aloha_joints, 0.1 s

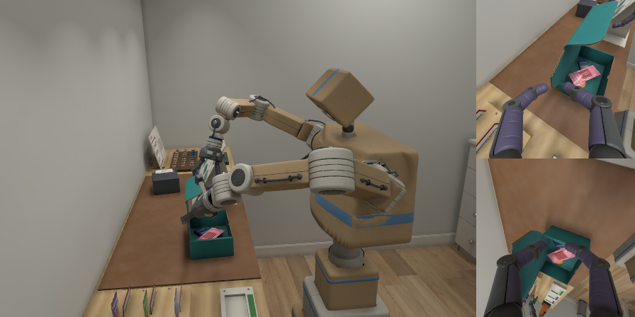R joints 118 31 -99 89 -72 15 -41, 507 -183 160, 30 27 -91, -92 -18 -36, 30, tips 0 -24 146, 0 23 146. L joints 129 40 -133 96 -14 23 -162, 538 154 188, 39 -67 -62, -84 -54 5, 24, tips 0 20 146, 0 -20 146. Torso joints 460. Base. Camera 487 1186 693, -8 -95 -30, -100 9 -3
[2.248, 0.704, -2.317, 1.671, -0.239, 0.405, -2.822, 0.19, 0.000, 0.020, 0.146, 0.000, -0.020, 0.146, 2.060, 0.544, -1.720, 1.547, -1.254, 0.261, -0.720, 0.24, 0.000, -0.024, 0.146, 0.000, 0.023, 0.146, 0.460, 0.000, 0.000, 0.000]

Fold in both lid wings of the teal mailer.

[2.263, 0.684, -2.331, 1.666, -0.249, 0.408, -2.866, 0.19, 0.000, 0.020, 0.146, 0.000, -0.020, 0.146, 2.090, 0.532, -1.762, 1.418, -1.230, 0.377, -0.536, 0.24, 0.000, -0.024, 0.146, 0.000, 0.023, 0.146, 0.461, 0.000, 0.000, 0.000]
